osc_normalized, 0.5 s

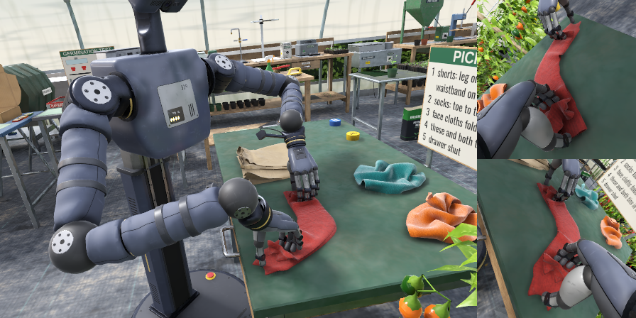R 474 -103 842, 0 0 -100, 14 99 0, 60, tips 15 9 125, 21 85 125, 4 84 125, -12 85 121, -28 87 109. L 394 172 842, 0 0 -100, -71 71 0, 61, tips 15 -9 124, 21 -85 125, 4 -85 125, -13 -85 122, -27 -87 109. Base. Camera 794 -590 1317, -58 72 -38, 80 60 -9

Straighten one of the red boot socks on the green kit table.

[-0.005, -0.043, 0.001, 0.000, 0.000, 0.000, -0.26, 0.000, 0.000, 0.000, 0.000, 0.000, 0.000, 0.000, 0.000, 0.000, 0.000, 0.000, 0.000, 0.000, 0.000, 0.000, -0.031, 0.032, 0.003, 0.000, 0.000, 0.000, -0.27, 0.000, 0.000, 0.000, 0.000, 0.000, 0.000, 0.000, 0.000, 0.000, 0.000, 0.000, 0.000, 0.000, 0.000, 0.000, 0.000, 0.000, 0.000]
